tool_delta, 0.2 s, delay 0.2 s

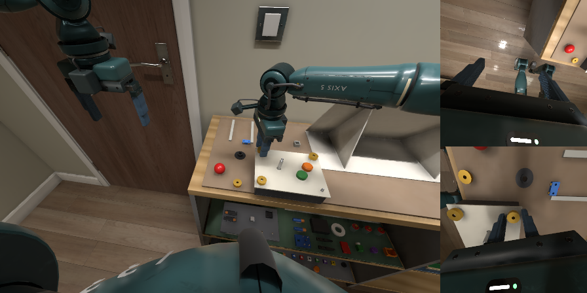R 126 364 370, 0 100 0, -10 0 99, 32. L -226 220 324, 0 100 0, 99 0 -16, 110. Base. Camera 436, 0 69 72, 100 0 0

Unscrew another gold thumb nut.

R500500500500500530500 L500500500
